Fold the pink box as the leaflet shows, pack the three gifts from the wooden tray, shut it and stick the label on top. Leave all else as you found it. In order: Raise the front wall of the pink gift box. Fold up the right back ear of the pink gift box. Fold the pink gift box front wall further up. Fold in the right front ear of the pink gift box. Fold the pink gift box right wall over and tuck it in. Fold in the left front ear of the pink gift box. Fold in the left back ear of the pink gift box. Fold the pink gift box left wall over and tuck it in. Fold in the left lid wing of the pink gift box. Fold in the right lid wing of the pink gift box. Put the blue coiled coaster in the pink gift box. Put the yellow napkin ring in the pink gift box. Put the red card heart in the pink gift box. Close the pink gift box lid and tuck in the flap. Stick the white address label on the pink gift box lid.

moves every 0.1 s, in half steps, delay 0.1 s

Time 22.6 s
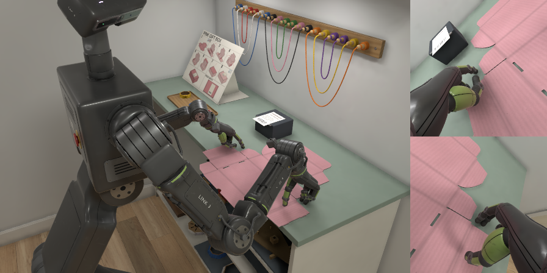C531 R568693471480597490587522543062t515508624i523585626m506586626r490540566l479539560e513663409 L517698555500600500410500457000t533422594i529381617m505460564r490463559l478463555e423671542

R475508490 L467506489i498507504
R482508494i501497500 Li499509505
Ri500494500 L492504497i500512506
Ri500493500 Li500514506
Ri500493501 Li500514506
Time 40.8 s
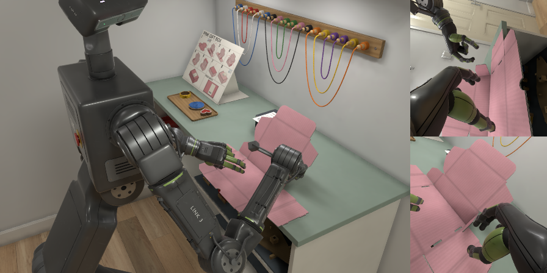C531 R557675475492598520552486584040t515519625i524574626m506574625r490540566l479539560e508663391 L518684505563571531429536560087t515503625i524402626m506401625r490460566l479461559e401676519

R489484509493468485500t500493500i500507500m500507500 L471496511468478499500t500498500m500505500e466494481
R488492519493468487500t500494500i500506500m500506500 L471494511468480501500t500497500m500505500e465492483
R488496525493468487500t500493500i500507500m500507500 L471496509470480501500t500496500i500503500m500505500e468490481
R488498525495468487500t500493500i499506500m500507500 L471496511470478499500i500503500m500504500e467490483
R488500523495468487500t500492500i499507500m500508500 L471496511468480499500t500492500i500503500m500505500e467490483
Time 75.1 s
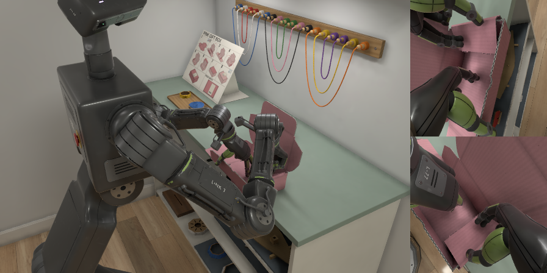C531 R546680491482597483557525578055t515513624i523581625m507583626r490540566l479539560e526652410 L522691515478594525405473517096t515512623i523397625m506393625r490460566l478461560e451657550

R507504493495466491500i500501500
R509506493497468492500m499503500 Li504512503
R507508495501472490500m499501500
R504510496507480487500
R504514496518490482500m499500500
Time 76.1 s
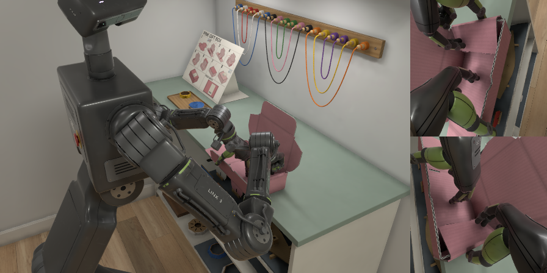C531 R549684490515599499529496596057t514512624i523582625m506585625r490540566l479539560e521654395 L523691515478594525405473517096t515512623i524397625m506393625r490460566l478461560e451657550

Rm500498500
R502502500
Rm500497501
hold
hold
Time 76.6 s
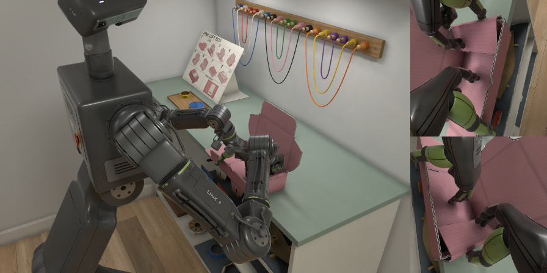C531 R549684490516599500530496595056t514512624i523582625m506584626r490540566l479539560e521654395 L523691515478594525405473517096t515512623i524397625m506393625r490460566l478461560e451657550

hold
Rm499497500
hold
Li503511502
Rm499497499
hold
hold
hold
hold
Rm500496499
hold
hold
hold
Rm499496500
Rm499495500
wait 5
Rm500495500
hold
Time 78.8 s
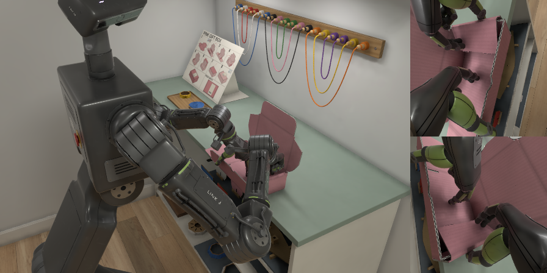C531 R549684490516599500530496595056t514511624i523582625m506583625r490540566l479539560e521654395 L523691515478594525405473517096t515512623i523397625m506393625r490460566l478461560e451657550

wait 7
Rm499495499
hold
hold
hold
hold
L484530504504504516500
L485530507506508517500
L485530509506512517500
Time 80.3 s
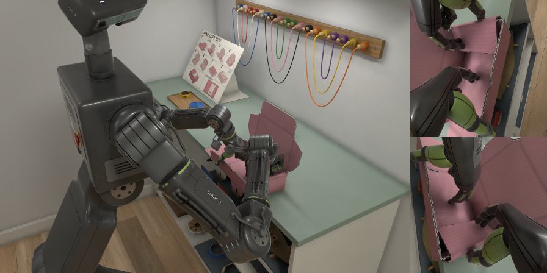C531 R549684490516599500530496595056t514511624i523582625m506582625r490540566l479539560e521654395 L523691515478594525405473518096t515512623i523397625m506393625r490460566l478461560e451657550

L485530509504512516500
L485530511504512516500
Rm500496499 L485530511504512516500
L485530509t498499500
Lt497499500i505512503
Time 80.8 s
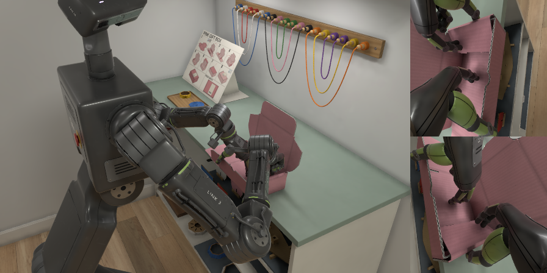C531 R549684490516599500530496595055t514511624i523582625m506582625r490540566l479539560e521654395 L523691516480594527408473527096t517513623i523397625m506393625r490460566l478461560e451656552

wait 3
Rm499497500 Lt498498500
Lt498496500
hold
Rm500497500
Lt499498501
Lt500498501
Li505512502
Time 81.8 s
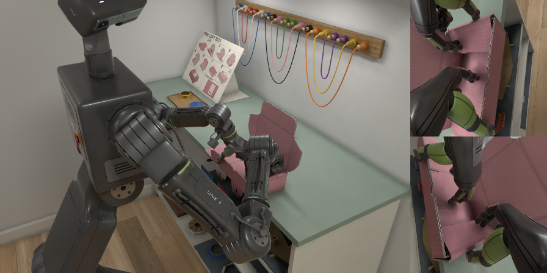C531 R549684490516599500530496595055t514512624i523582625m506582625r490540566l479539560e521654395 L523691516480594527408473527096t515509623i523397625m506393625r490460566l478461560e451656552

Rm499498500
Lt499499500
hold
Lt500499500
hold
R500502500502494500500t501501500i500499500m500498500
R500506498504480498500 Li505512503
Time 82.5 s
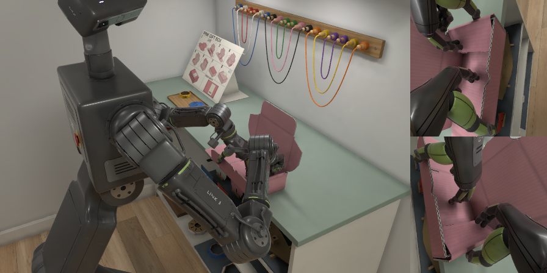C531 R549684490516599500530496595056t514512624i523582625m506582625r490540566l479539560e521654395 L523691516480594527408473527096t515508623i523397625m506393625r490460566l478461560e451656552

R498508498506470499500t501503500 L484530504507504515500
R496508500506466499500t500508500i500497500m500497500r500500498l500500498 L485530507507506515500
R496508500506464499500t500507500r500500497 L485530507506508517500
R498508498508464499500l500500498 L485530509504508516500
R498508498508464499500r500501498l500501498 L485530509505508515500
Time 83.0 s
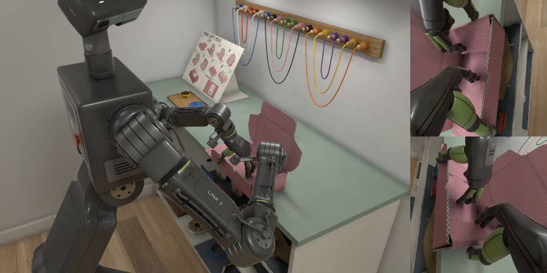C531 R549686490516598509504490599047t515518624i523579625m506581625r490540564l479539558e522651390 L523691516481594528408473530096t516509623i524398625m506393625r490460566l478461560e451656553

R498508500508466499500
R498508500504468498500
R498510500498472496500 Lt498499500
R498510500491480493500t500504500i500495500m500494500
R498510500485488491500i500495500 Li504510502
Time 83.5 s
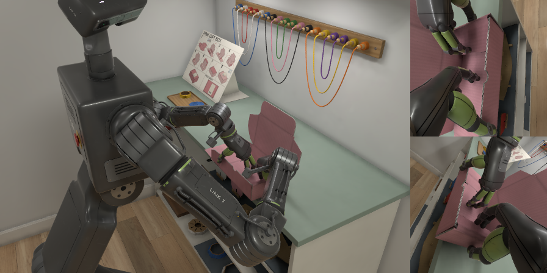C531 R548688490513597519473485595045t515519624i523579625m506580625r490541563l478540556e524648389 L523691517482594528409473532096t516508623i524399626m506393625r490460566l478461560e450656553

R498510498481492490500t500504499i500495500m500495499
R498510498483494492500t500504499i500495500m500495499
R498508498486494495500t500504499
R500504496490494495500i500496500 Li503510502
R501504494494496497500m500497500
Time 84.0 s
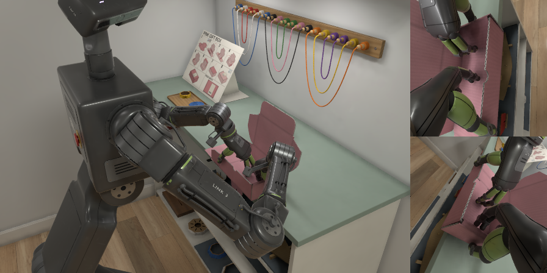C531 R548690489520598507464501593033t515525623i523574625m506574624r490541562l478540556e527647393 L523691517482594528409473532096t516508623i524399626m506393625r490460566l478461560e450656553

R501504494 Lt497499500
R501502492
R501502490500500500500
R501502490502500502500
R501502488502500502500i500496499
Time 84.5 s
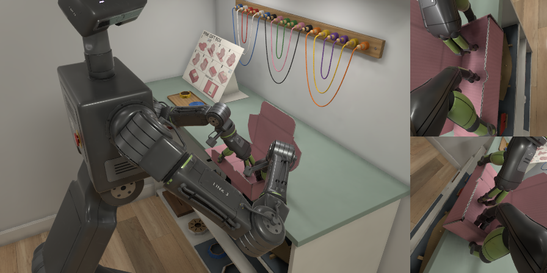C531 R549690488521598506462503593033t515527623i523574626m506574625r490541562l478540556e528646393 L523691517482594528409473533096t515508623i524399625m506393625r490460566l478461560e450656553

Li502510502
hold
Lt499500500
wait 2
R503498494
R503494494
R503494494
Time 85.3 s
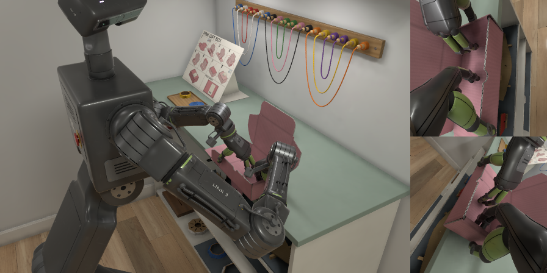C531 R549690487520598507462501593033t515527623i523575625m506575625r490541562l478540556e527646392 L523691517482594528409473533096t515508623i524399625m506393625r490460566l478461560e450656553

L485530507
Lt500499500
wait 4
R502496496
R502492496
hold
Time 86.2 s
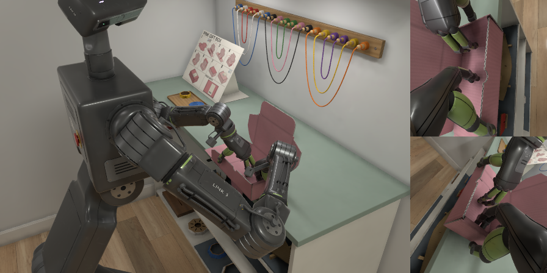C531 R548689487520598507462501592033t515527623i524575625m506575626r490541562l478540556e527646392 L523691517482594528409473533096t516508623i524399625m506393625r490460566l478461560e450656553

hold
hold
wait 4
R502508498
R502516498
R502520498 Li502510502
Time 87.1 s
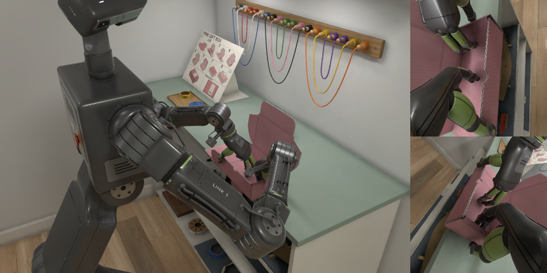C531 R549690487520598507462501593032t515527623i524574625m506573625r490541562l478540556e527645392 L523691517482594528409473533096t516508623i523399625m506393625r490460566l478461560e450656553

R502522498
R502522496
Rr500500501
hold
Rl501500499
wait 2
R503524492r500500501 Li503511502
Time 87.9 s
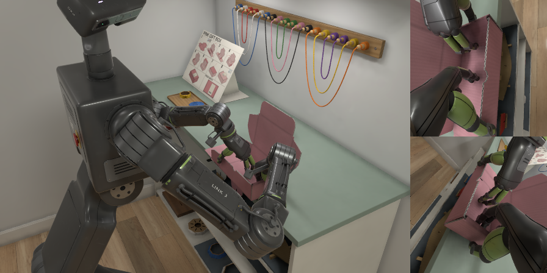C531 R549691488521597508462500592031t515527623i523573625m506573625r490542559l479540555e527646392 L523691517482594528409473533096t516508623i523398625m506393625r490460566l478461560e450656553

R503530492e498500498
hold
Li504512503
hold
hold
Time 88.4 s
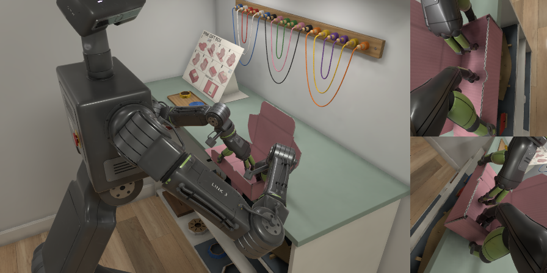C531 R549691488522597508462500592031t515527623i523573625m506572625r490543557l479540555e527646392 L523691517482594528409473533096t516508623i523397625m506393625r490460566l478461560e450655553

hold
R501518490
R501510490r500499504
R501502492l500500501
R501496492r500499504
R503496494r500499503
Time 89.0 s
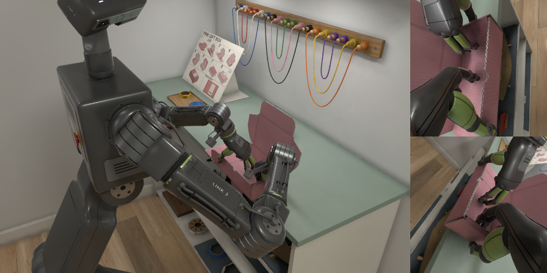C531 R549691487521598507462501592032t515527623i523574625m506574625r490542559l479540555e528645392 L523691517482594528409473533096t516508623i524398625m506393625r490460566l478461560e450655553

hold
hold
Rl500500501
hold
Li503510502
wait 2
R502496496
R502492496
hold
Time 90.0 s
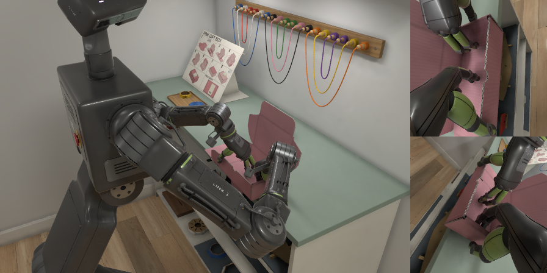C531 R549690487520598507462502592032t515527623i524574625m506574625r490541562l478540557e528645392 L523691517482594528409473533096t516508623i524399625m506393625r490460566l478461560e450655553

hold
Li502510502
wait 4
R502506500 Lt498500500
R502514500
R502520498
R502524496l501500499
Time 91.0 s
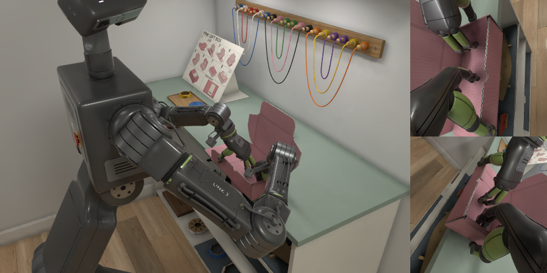C531 R549690487520598507462501593031t515527623i523573625m506573625r490541562l478540557e528645392 L523691517482594528410473533096t515509623i523398625m506393625r490460566l478461560e450655553

R502524496
Rr500500502
Lt500499500
Rr500500502 Li503511502
hold
Rl500500499
Li504511503
Rr500499502
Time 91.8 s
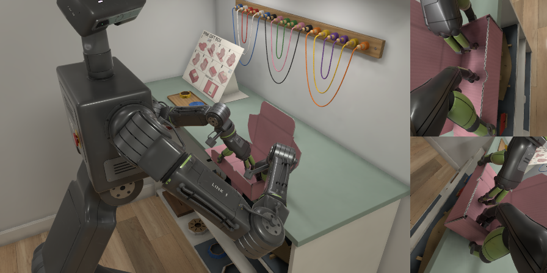C531 R549691488521597508462501592030t515527623i523572625m506572625r490542559l479540555e527646392 L523691517482594528409473533096t516508623i523398625m506393625r490460566l478461560e450655553

hold
R503522492
R503528492
R503532492t500502500i500496500m500497500
hold
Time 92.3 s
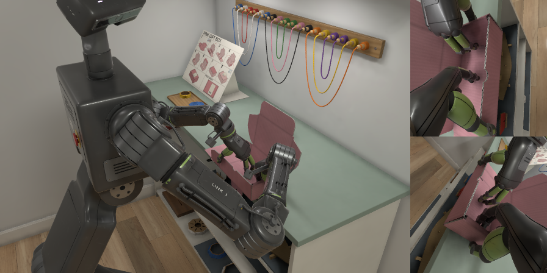C531 R549691488522597508462501592030t515527623i523572625m506572625r490542557l478540555e527646392 L523691517482594528409473533096t516508623i523397625m506393625r490460566l478461560e450655553

hold
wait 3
R501528488
R501520488
R501510488r500499505l501500501
R501502490r500499505
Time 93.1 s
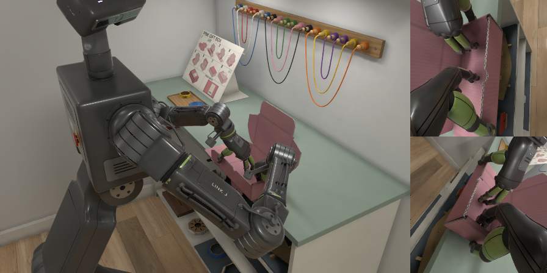C531 R549691488522597508462501592028t516529623i524571625m506571625r490542558l478540555e527646392 L523691517482594528409473533096t516508623i524398625m506393625r490460566l478461560e450655553

R501496492l500500501
R503496494l500500501 Li503510502
hold
Rr500500501 Li503509502
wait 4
R502496496
R502494498 Li503510502
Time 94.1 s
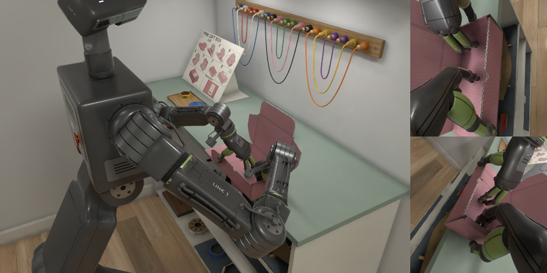C531 R549690487520598507462501593028t516529623i524572626m506572625r490541562l479540557e528645392 L523691517482594528409473533096t516508623i524398625m506393625r490460566l478461560e450655553

R502494498
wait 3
Li503510502
hold
hold
R502506498
R502514498
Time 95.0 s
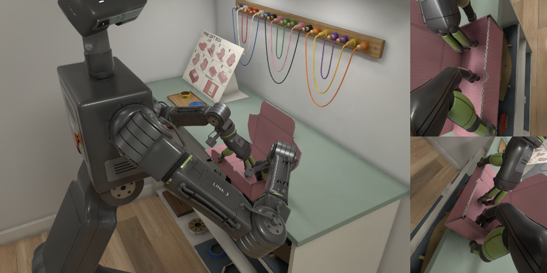C531 R549690487520598507462502593028t516529623i524572626m506572625r490541562l479540557e528645392 L523691517482594528409473533096t516508623i524398625m506393625r490460566l478461560e450655553

R502520498
R502526498
R502526496r500500501
Rl500500499
Rt500502500i500496500m500497500
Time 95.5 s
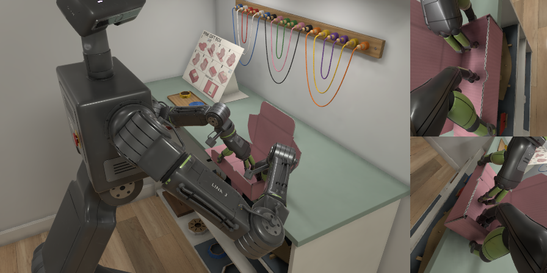C531 R549691488521597508462500592027t516529623i524570625m506570625r490542559l478540556e527646392 L523691517482594528409473533096t516508623i524397625m506393625r490460566l478461560e450655553

hold
Rr500499502 Lt499500500
hold
Rm500498499r500500502
hold
Li502511502
R501522492l501500499
R501528492
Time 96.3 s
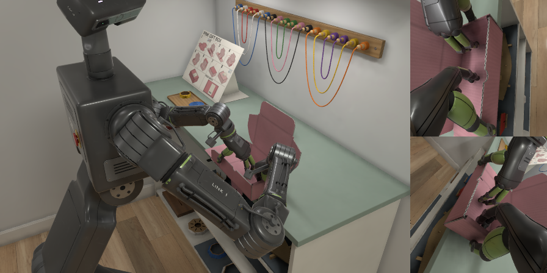C531 R549691488521597508462501592023t516530623i524569625m506569624r490542558l478540555e527646392 L523691517482594528409473533096t516508623i523397625m506393625r490460566l478461560e450655553

R501530492
R501530490
Li503512503
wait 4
R501520490l500500501
R501510490r500499505
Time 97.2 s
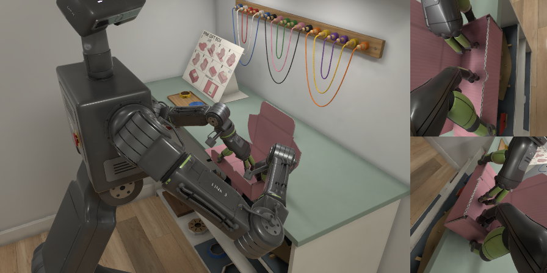C531 R549691488522597509462500592023t516530623i524569625m506569624r490542556l479540554e527646392 L523691517482594528409473533096t516508623i523397625m506393625r490460566l478461560e450655553

R501502490i499498499l500500502
R501496492r500499504
Rr500499503l501500501
R502500496
hold
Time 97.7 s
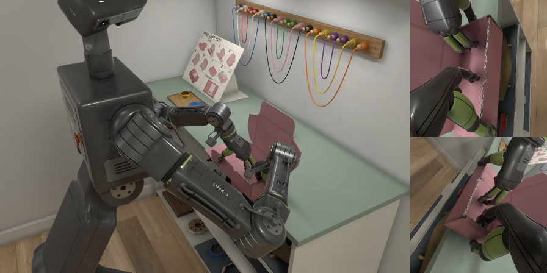C531 R549690487520598507462502592025t516530623i523570625m506570625r490541561l479540557e528645392 L523691517482594528410473533096t516508623i523398625m506393625r490460566l478461560e450655553

R500500500500500500500 L500500500500500500500
hold
Rt500502500i500496500m500496500 Li501504501
Rt500504499i500497500m500497500 Lt500503500i499491498
Rt500505499i500496500m500497500 Lt500504500i499488497
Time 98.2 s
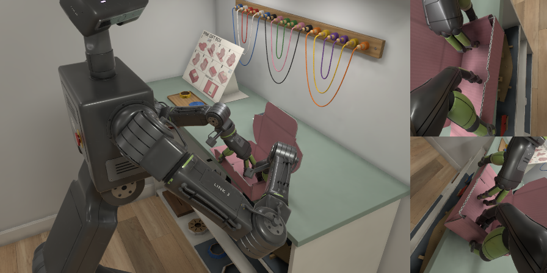C531 R549690487520598507462502592023t516530623i523568625m506568625r490541562l479540557e528645392 L524691517483595527409474533093t515508623i526408628m506393625r490460566l478461560e449656553

Rt500507498i500495499m500496499 Li499486496
R498496502t500508498i500495499m500495499r500500499l500500499 L496506502504500504500i499488496
R498494502502500502500t501510498i500494499 L487520505507500513500
Rt501511498m500496499r500501498l500500498 L483528508507500515500i499494498
R498496502t501513496i499494498m500495498 L485530509i500497499
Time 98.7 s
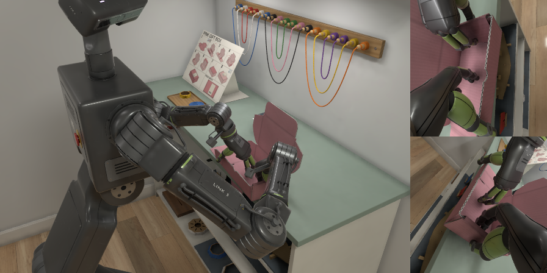C531 R549690487520598507462501593018t515531623i524565625m506564624r490541561l479540556e527645392 L523691516480594529410471533096t515512623i523396624m506393625r490460566l478461560e451655553

R498496504t502515495i499493498m500494498 L489530509505498511500i501500500
Rt502516495i499493498m500494498 Li502503501m500501500
R497496506502500500500t503517494m500494498 Li502503501
Rt503518494i499494499 Li502505502
Rt503519493i499493498m499494498l500501499 Li503506502
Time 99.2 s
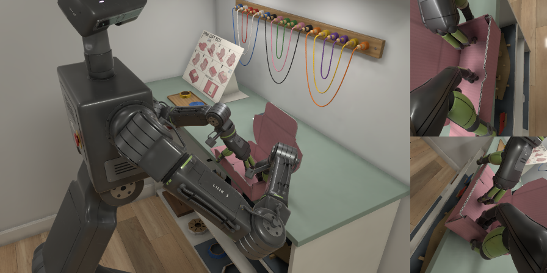C531 R549690486519598508462500593014t515533623i523562625m506561624r490542560l478540555e527645391 L523691516481594529410472534096t515512623i522397624m506394625r490460566l478461560e450655553

R497496506t503520493m499493498r500500499 Li503507502
Rt503522492i499492498m500492498 Li503508502
Rt504523491m500492497 L487530511i503509502
R497494506t504524490i499491497 Li503510502
R497492506t504525490m499492496 Li503511503
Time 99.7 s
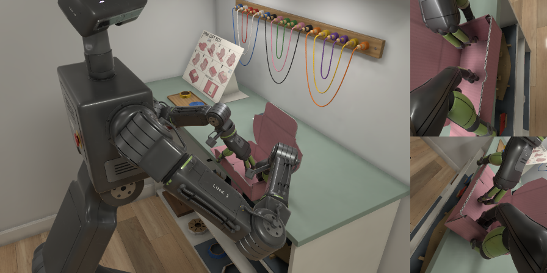C531 R549690486519598508462500593011t515534623i523560625m506560624r490542559l478541554e527645391 L523691516482594529410472533096t515512623i522398625m506394625r490460566l478461560e450655553

Ri499491497m499491496r500500499l501500499 Li503512503
Rt504526489 Li503511502
Rt504527488i498490496m500490495 Li502510502
Rt505528487 Li502510502
hold
Rt505530486i499489496m499489495r499501499l500501499
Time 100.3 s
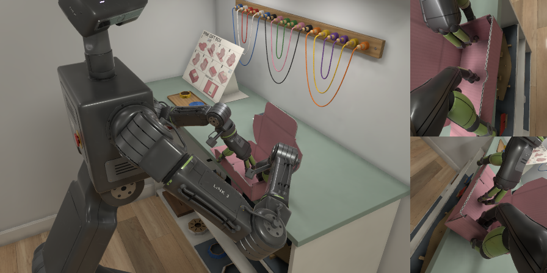C531 R549690486519598508462500593010t515535623i523560624m506560624r490542558l479541553e527645391 L523691516482594528410473533096t515512623i523399625m506394625r490460566l478461560e450655553

hold
Rt505531484i498488495m499488494r500501499
hold
Rt505533483i498487495m499487493r500500499
hold
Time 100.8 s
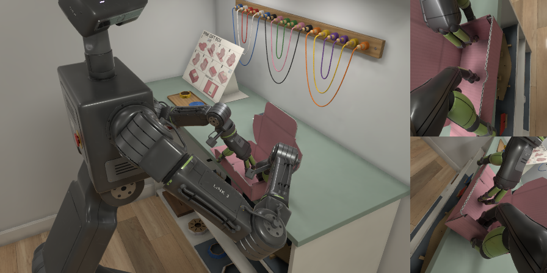C531 R549690486519598508462500593009t516536623i523560624m506559624r490543557l478542552e527645391 L523691516482594528410473533096t515512623i523399625m506394625r490460566l478461560e450655553

Rt506533482i498486495m499486493l500500499
R497490508
R497488508 Li503510502
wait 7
R497486510
R497484508
R497484508 Li502509502
R497484508
